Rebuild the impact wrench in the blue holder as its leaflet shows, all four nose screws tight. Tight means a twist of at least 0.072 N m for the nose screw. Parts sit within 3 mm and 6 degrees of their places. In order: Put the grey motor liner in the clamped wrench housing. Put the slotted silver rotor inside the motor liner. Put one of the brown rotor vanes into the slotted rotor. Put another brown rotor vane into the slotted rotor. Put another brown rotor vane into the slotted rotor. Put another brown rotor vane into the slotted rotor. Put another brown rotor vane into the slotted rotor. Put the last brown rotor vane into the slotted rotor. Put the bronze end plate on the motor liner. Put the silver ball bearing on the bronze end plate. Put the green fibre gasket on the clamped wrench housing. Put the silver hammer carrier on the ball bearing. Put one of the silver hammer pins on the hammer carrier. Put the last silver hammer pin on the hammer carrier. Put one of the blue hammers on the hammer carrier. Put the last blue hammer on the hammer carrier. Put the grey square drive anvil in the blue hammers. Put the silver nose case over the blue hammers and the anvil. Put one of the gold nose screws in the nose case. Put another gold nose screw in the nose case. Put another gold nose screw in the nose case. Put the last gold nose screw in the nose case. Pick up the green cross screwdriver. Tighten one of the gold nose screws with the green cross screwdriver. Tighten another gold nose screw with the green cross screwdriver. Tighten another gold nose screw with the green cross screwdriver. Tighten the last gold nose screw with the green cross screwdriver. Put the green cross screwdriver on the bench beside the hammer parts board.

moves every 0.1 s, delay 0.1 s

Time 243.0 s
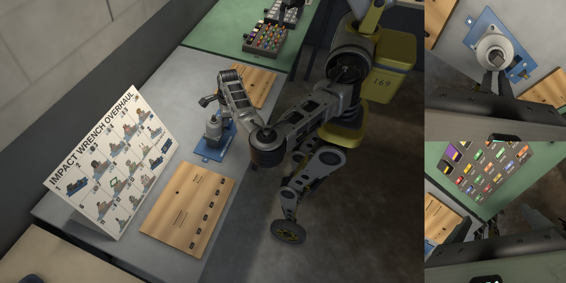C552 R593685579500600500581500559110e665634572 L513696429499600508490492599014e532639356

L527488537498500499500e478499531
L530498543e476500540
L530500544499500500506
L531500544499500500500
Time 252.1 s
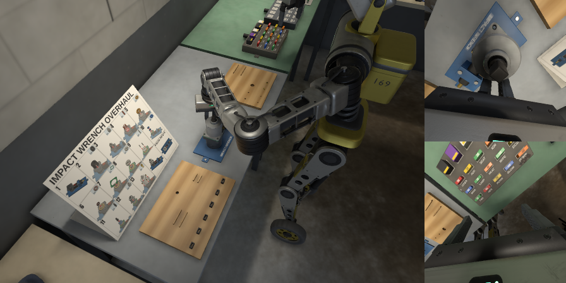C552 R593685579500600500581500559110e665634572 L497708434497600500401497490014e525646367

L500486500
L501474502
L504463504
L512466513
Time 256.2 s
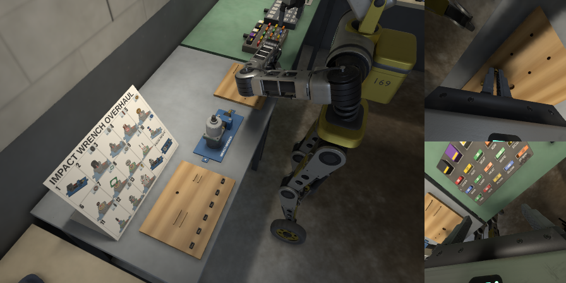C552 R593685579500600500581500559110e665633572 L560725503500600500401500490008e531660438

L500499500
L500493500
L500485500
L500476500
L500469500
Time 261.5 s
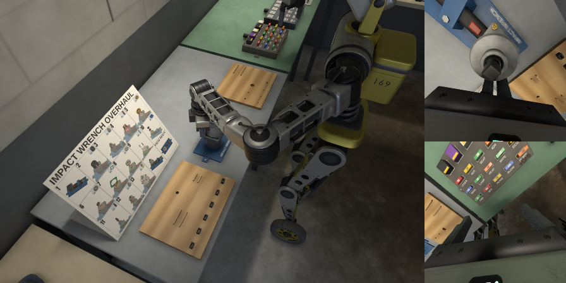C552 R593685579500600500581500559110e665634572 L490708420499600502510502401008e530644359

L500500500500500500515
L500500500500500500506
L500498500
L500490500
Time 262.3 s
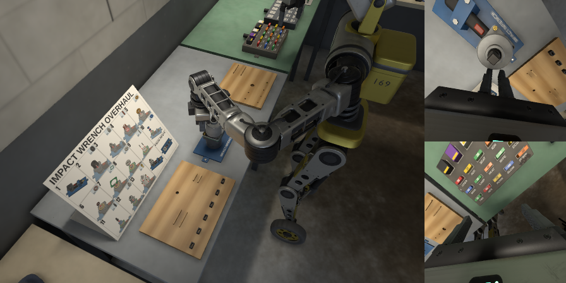C552 R593685579500600500581500559110e665634572 L490694420499600502510502401014e530640358

L515462518501497497500
L523478529501496495500
L529492537502494494500e488498519
L533499541502493494500e488499520
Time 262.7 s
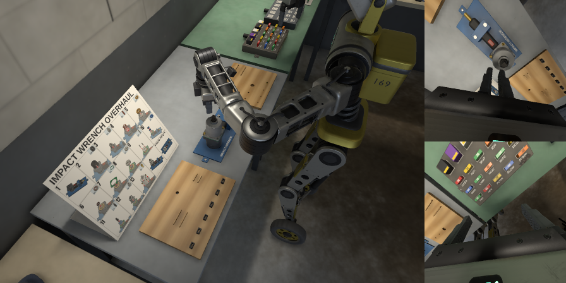C552 R593685579500600500581500559110e665634572 L498683430504600504516503401014e528638362

L533500541502493494506
L533500541502494494500
L533500541502494494500
L532500541502493494500
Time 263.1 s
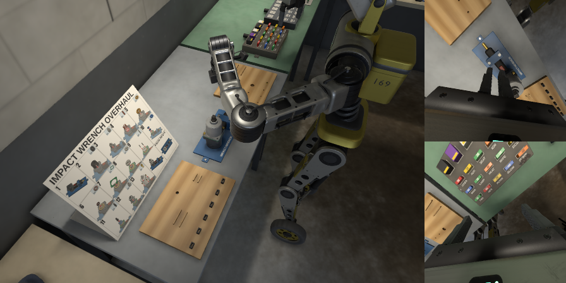C552 R593685579500600500581500559110e665634572 L515683450513599508527504404014e521639376

L532500541502493494500
L533500541503494494500
L533500541503494494500
L532499541502493494500
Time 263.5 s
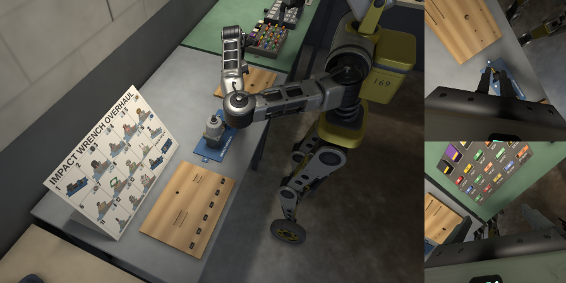C552 R593685579500600500581500559110e665634572 L530683469521597513537504407020e517641390

L532499541502493493500
L533500541503494494500
L532500541503494494500
L532499541502493494500
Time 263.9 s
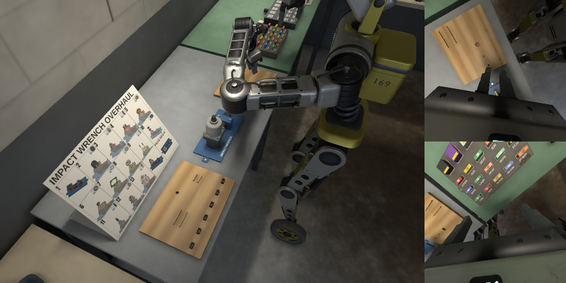C552 R593685579500600500581500559110e665634572 L544682487529594518547503412020e517644407

L532499541502493494500
L532500541503494494500
L531503539503494494500
L525517532502495496500
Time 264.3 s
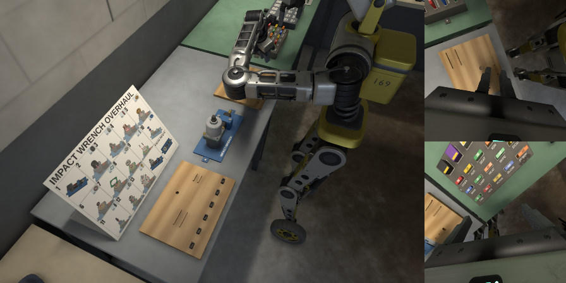C552 R593685579500600500581500559110e665634572 L559683505535590524555501417020e520646423

L518532523501496497500
L509543512
L502548503
L499549500
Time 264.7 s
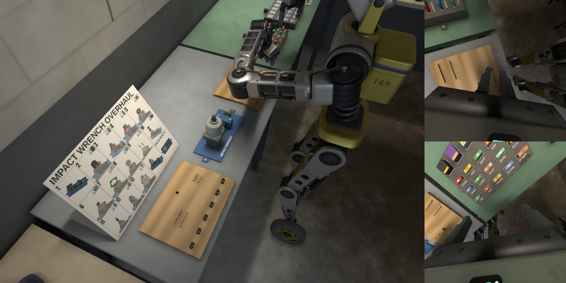C552 R593685579500600500581500559110e665634572 L564700511537589526558500419020e524655428

L499546499
L500535499
L500523500
L500512500
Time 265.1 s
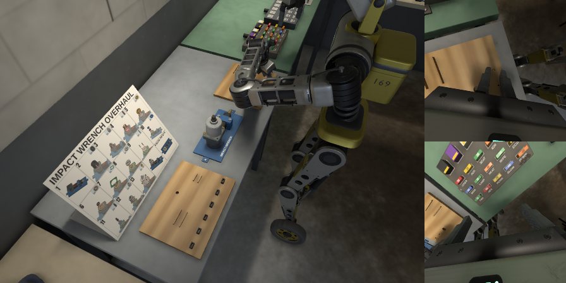C552 R593685579500600500581500559110e665634572 L564716511537589526558500419020e527663427

hold
hold
hold
L499506500500500500497
L499513500
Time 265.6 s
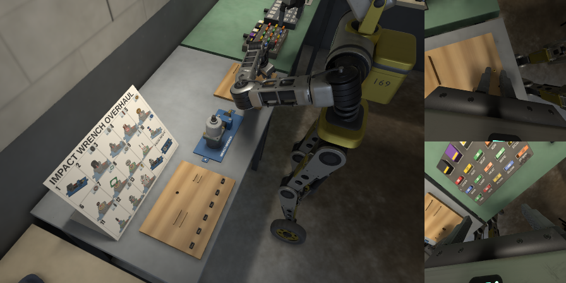C552 R593685579500600500581500559110e665634572 L564717511537589526558500419020e527664427

L500515500
L500513500
L500508500
hold
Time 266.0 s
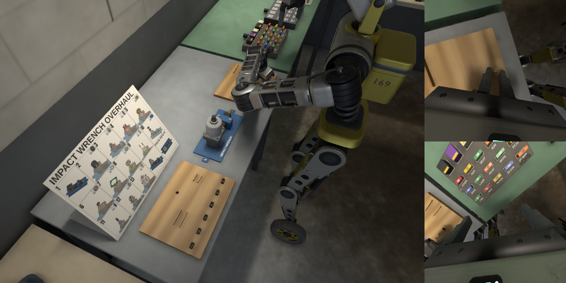C552 R593685579500600500581500559110e665634572 L563723511537589526558500419017e528666427

hold
L500500500500499500483
hold
hold
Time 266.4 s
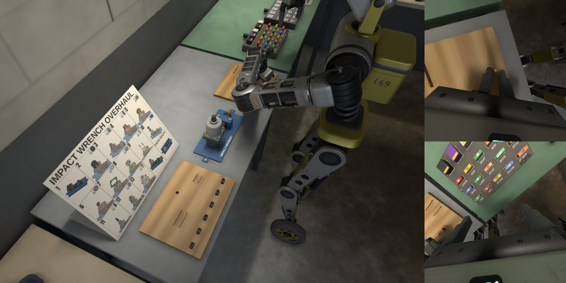C552 R593685579500600500581500559110e665634572 L563724511537589527559500419007e528666427

hold
L500499500
L500493500
L500486500
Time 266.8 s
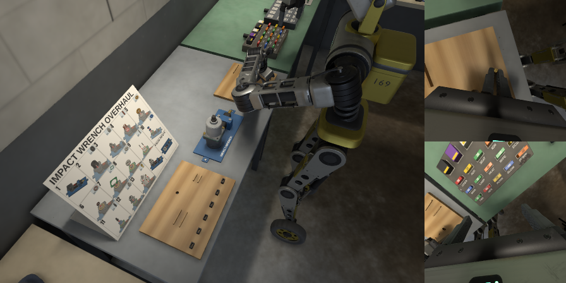C552 R593685579500600500581500559110e665634572 L563723511537589527559500419008e528666427

L500478500
L500470500
L500461500
L500454500
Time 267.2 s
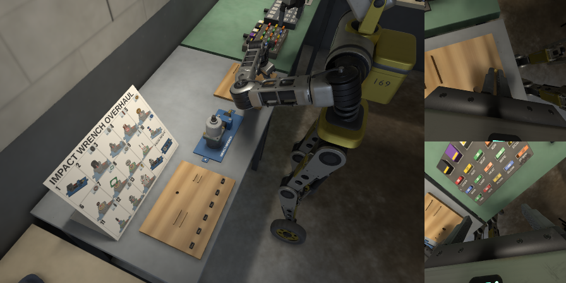C552 R593685579500600500581500559110e665634572 L563712511536589527559500419008e525660427

L500450501
L499451499
L495458490500498499500
L488468479500494499500
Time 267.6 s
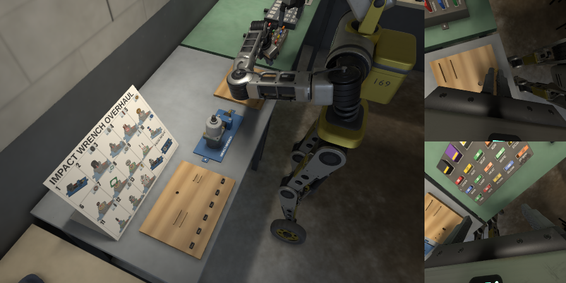C552 R593685579500600500581500559110e665634572 L563690511536589527559500420008e522650426

L480482468500490500500
L476495460500487500500
L474500457500487500500
L474501456500487500500
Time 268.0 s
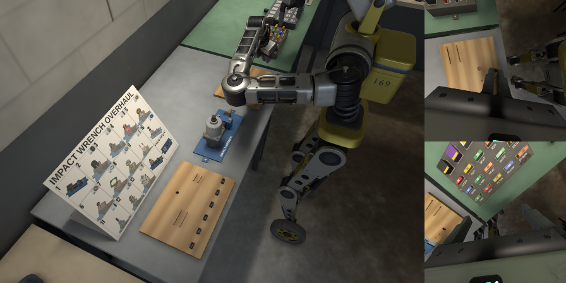C552 R593685579500600500581500559110e665634572 L555684498532589532570501429008e518648412

L474501457500487499500e502496445
L474501457499487499500
L474500457499487500500
L474500457500487500500
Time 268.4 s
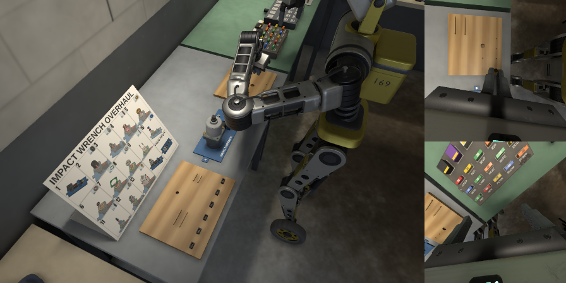C552 R593685579500600500581500559110e665634572 L543684478525589538583500445008e519647387

L474500456500487500500
L474501456499487500500
L474501457499487500500
L474500457500487500500
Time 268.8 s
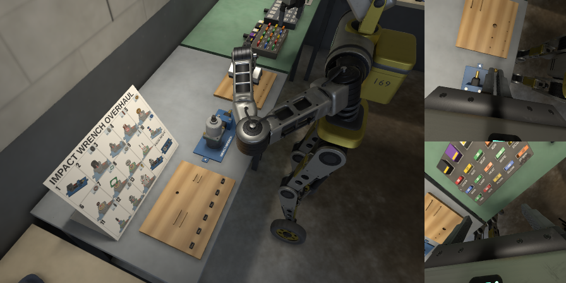C552 R593685579500600500581500559110e665634572 L530684457516589543594500465008e530644359

L474500456500486500500
L474500456499486500500
L474500456499487500500
L473500456500487500500
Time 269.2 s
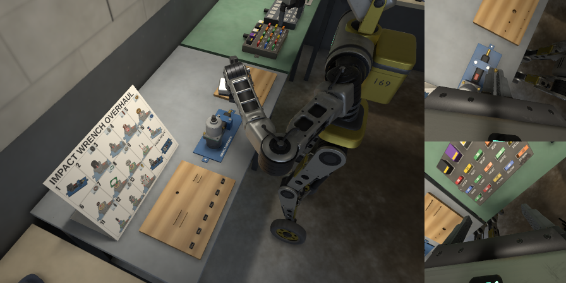C552 R593685579500600500581500559110e665634572 L519684437507589545599500486008e544638344

L474501457500487500500
L475501458500487500500
L480506466500489500500
L486513476500493500500
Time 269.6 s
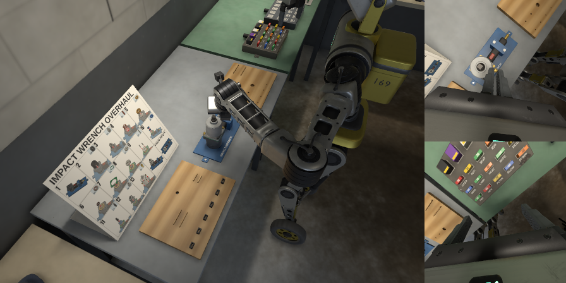C552 R593685579500600500581500559110e665634572 L507684418498589546600500505008e555634337

L492520488499496500500
L497524496
L500525500
L500525500
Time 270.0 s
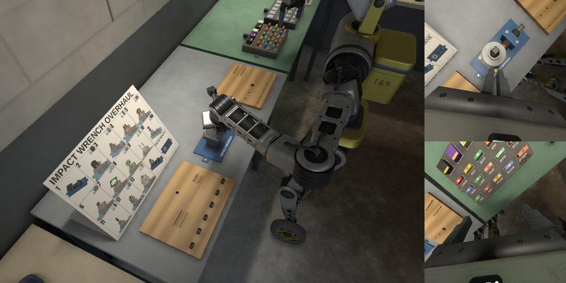C552 R593685579500600500581500559110e665634572 L504693413496589545599500510008e555634336

L500523500
L500518500
L500510500
hold
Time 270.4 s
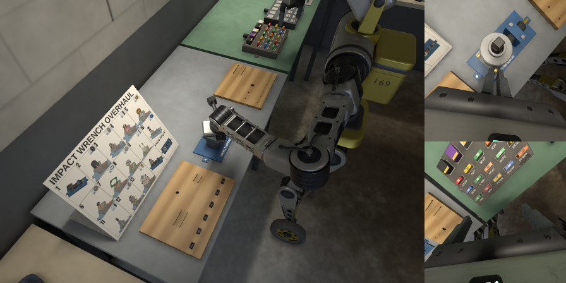C552 R593685579500600500581500559110e665634572 L504703413496589545599500510008e554636337

hold
hold
L501501500
L501503500
L501505500
